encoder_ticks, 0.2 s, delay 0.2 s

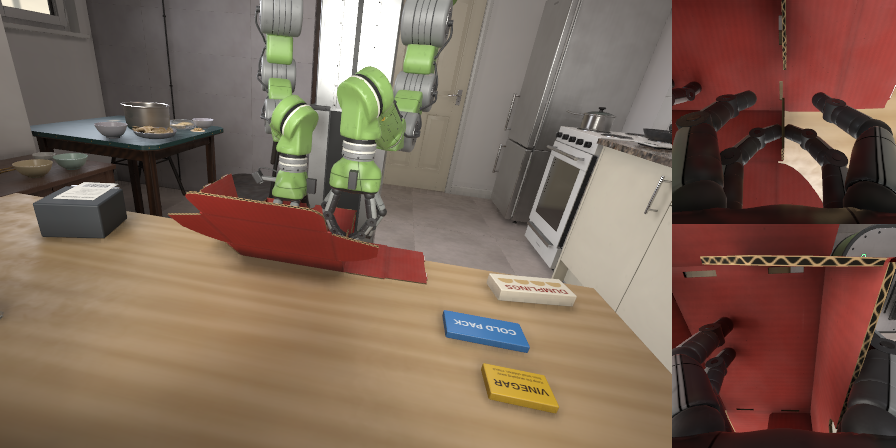R joints -25 -18 57 64 135 125 -19, 443 -34 763, 5 0 -100, -100 -1 -5, 99, tips 18 -58 147, 18 57 147, -18 57 147, -18 -63 147. L joints -11 0 45 67 120 147 42, 515 111 823, 1 0 -100, -1 100 0, 54, tips 18 35 146, 18 -35 146, -18 -8 142, -18 7 142. Torso joints 663. Base. Camera 1121 181 1103, -91 -15 -40, -20 98 9
1765,1841,2693,2782,3588,3467,1827,99,18,-58,147,18,57,147,-18,57,147,-18,-63,147,1919,2053,2562,2812,3416,3725,2525,54,18,35,146,18,-35,146,-18,-8,142,-18,7,142,663,0,0,2048

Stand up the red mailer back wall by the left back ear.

1771,1864,2681,2746,3591,3478,1817,102,18,-58,147,18,59,147,-18,58,147,-18,-63,147,1910,1982,2574,2868,3412,3731,2529,55,18,36,147,18,-35,146,-18,3,137,-18,-5,136,662,0,0,2048
